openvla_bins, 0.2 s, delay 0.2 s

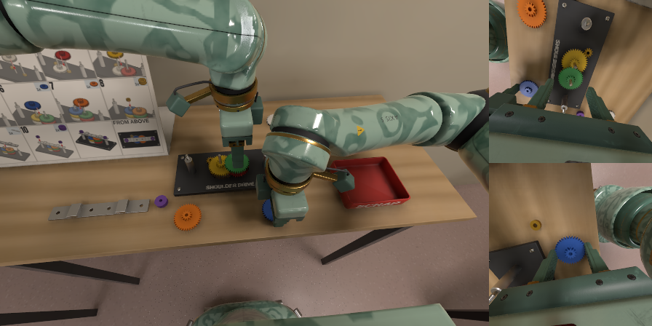R 65 93 410, 0 58 82, 8 81 -57, 52. L -16 -30 406, 0 57 82, -10 -82 57, 63. Base. Camera 403, 0 -57 -82

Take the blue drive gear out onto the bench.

128 128 128 128 128 128 99 128 128 128 128 128 128 146 128 128 128
